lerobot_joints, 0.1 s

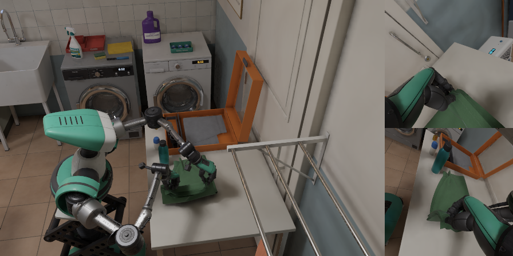R joints 95 42 -74 120 88 -74 9, 416 -15 143, -5 -13 -99, 36 92 -14, 0, tips 14 49 123, 19 63 125, 3 62 126, -13 55 122, -28 57 109. L joints 107 27 -90 90 63 -72 60, 618 21 145, 0 -1 -100, -99 12 -1, 2, tips 16 -32 124, 22 -50 125, 3 -49 126, -13 -47 122, -28 -49 109. Torso joints 183. Base. Camera 554 -1171 1418, -1 79 -62, 100 0 -1
{"right_j1.pos": 95.2, "right_j2.pos": 42.3, "right_j3.pos": -73.6, "right_j4.pos": 119.9, "right_j5.pos": 87.8, "right_j6.pos": -74.0, "right_j7.pos": 8.7, "right_grip.pos": 0, "right_thumb_x.pos": 14.0, "right_thumb_y.pos": 48.9, "right_thumb_z.pos": 123.4, "right_index_x.pos": 18.8, "right_index_y.pos": 62.9, "right_index_z.pos": 125.4, "right_middle_x.pos": 3.5, "right_middle_y.pos": 62.1, "right_middle_z.pos": 125.8, "right_ring_x.pos": -12.6, "right_ring_y.pos": 55.1, "right_ring_z.pos": 121.5, "right_little_x.pos": -27.9, "right_little_y.pos": 56.8, "right_little_z.pos": 109.1, "left_j1.pos": 107.0, "left_j2.pos": 27.4, "left_j3.pos": -89.8, "left_j4.pos": 90.1, "left_j5.pos": 63.4, "left_j6.pos": -71.9, "left_j7.pos": 60.3, "left_grip.pos": 2, "left_thumb_x.pos": 15.5, "left_thumb_y.pos": -32.4, "left_thumb_z.pos": 123.9, "left_index_x.pos": 21.6, "left_index_y.pos": -49.5, "left_index_z.pos": 125.4, "left_middle_x.pos": 3.3, "left_middle_y.pos": -48.9, "left_middle_z.pos": 126.2, "left_ring_x.pos": -12.6, "left_ring_y.pos": -47.0, "left_ring_z.pos": 121.9, "left_little_x.pos": -28.0, "left_little_y.pos": -49.5, "left_little_z.pos": 109.3, "t1.pos": 183.2, "forward.pos": 0.0, "left.pos": 0.0, "turn_left.pos": 0.0}

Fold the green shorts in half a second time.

{"right_j1.pos": 97.1, "right_j2.pos": 38.0, "right_j3.pos": -73.9, "right_j4.pos": 118.4, "right_j5.pos": 87.3, "right_j6.pos": -76.1, "right_j7.pos": 12.2, "right_grip.pos": 0, "right_thumb_x.pos": 21.3, "right_thumb_y.pos": 90.2, "right_thumb_z.pos": 95.3, "right_index_x.pos": 19.9, "right_index_y.pos": 36.9, "right_index_z.pos": 114.2, "right_middle_x.pos": 4.7, "right_middle_y.pos": 46.4, "right_middle_z.pos": 118.8, "right_ring_x.pos": -12.5, "right_ring_y.pos": 54.7, "right_ring_z.pos": 121.4, "right_little_x.pos": -27.8, "right_little_y.pos": 56.9, "right_little_z.pos": 109.0, "left_j1.pos": 107.5, "left_j2.pos": 30.7, "left_j3.pos": -88.9, "left_j4.pos": 92.3, "left_j5.pos": 64.4, "left_j6.pos": -72.5, "left_j7.pos": 58.8, "left_grip.pos": 0, "left_thumb_x.pos": 21.3, "left_thumb_y.pos": -78.3, "left_thumb_z.pos": 97.9, "left_index_x.pos": 17.2, "left_index_y.pos": -22.3, "left_index_z.pos": 110.0, "left_middle_x.pos": 5.4, "left_middle_y.pos": -34.7, "left_middle_z.pos": 117.5, "left_ring_x.pos": -12.6, "left_ring_y.pos": -47.1, "left_ring_z.pos": 121.8, "left_little_x.pos": -27.9, "left_little_y.pos": -50.2, "left_little_z.pos": 109.3, "t1.pos": 183.2, "forward.pos": 0.0, "left.pos": 0.0, "turn_left.pos": 0.0}
